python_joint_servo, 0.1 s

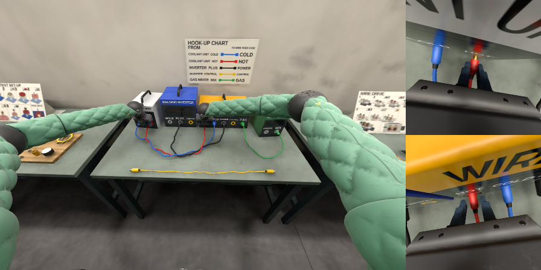R joints 88 15 -111 75 -117 55 -107, 989 38 858, 51 1 -86, 2 -100 0, 32. L joints 78 54 -93 82 -109 54 -149, 950 447 858, 42 -3 -91, -8 -100 0, 16. Torso joints 705. Base. Head 3 40. Camera 151 9 1472, 75 4 -65, 5 -100 0
right.servo_j([1.542, 0.262, -1.942, 1.301, -2.049, 0.961, -1.867])
right.gripper.move(0.032)
left.servo_j([1.354, 0.937, -1.616, 1.437, -1.901, 0.943, -2.609])
left.gripper.move(0.016)
torso.move(0.705)
base.move(0.000, 0.000, 0.000)
head.move(0.050, 0.703)

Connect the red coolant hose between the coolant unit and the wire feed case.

right.servo_j([1.542, 0.262, -1.942, 1.300, -2.048, 0.960, -1.868])
left.servo_j([1.353, 0.930, -1.615, 1.426, -1.899, 0.939, -2.617])
left.gripper.move(0.000)
